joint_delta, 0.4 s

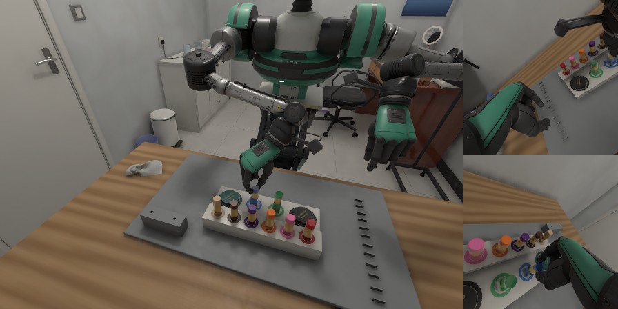R joints 82 13 -94 85 46 -103 123, 517 -22 879, 1 0 -100, 65 -76 1, 4, tips 9 33 123, 17 59 125, 7 45 63, -10 43 56, -22 42 51. L joints 37 76 -35 136 51 -75 56, 426 243 971, -1 -1 -100, -100 -1 1, 15, tips 15 -26 125, 16 -68 126, 6 -43 74, -10 -40 66, -21 -39 60. Torso joints 274. Base. Camera 928 51 1292, -77 -26 -59, -32 95 0

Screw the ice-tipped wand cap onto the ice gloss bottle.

R500498501498500499501504t500498500i500502500m500500500r499500500l500500500 L500500500500500500500500t500500500i500500500m500500500r500500499l500500500 B500500500
